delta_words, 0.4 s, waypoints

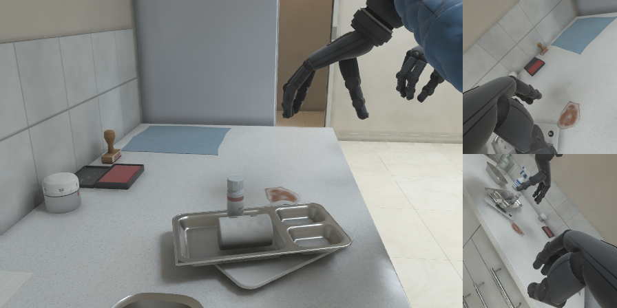R 408 176 911, -27 96 4, -92 -25 -31, 23, tips 17 27 123, 25 66 124, 6 67 125, -13 40 66. L 161 160 692, 0 100 1, 95 0 -32, 96, tips 17 13 122, 29 -103 124, 6 -107 125, -18 -107 121. Camera 345, 0 33 95, 100 1 0

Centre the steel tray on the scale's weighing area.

done
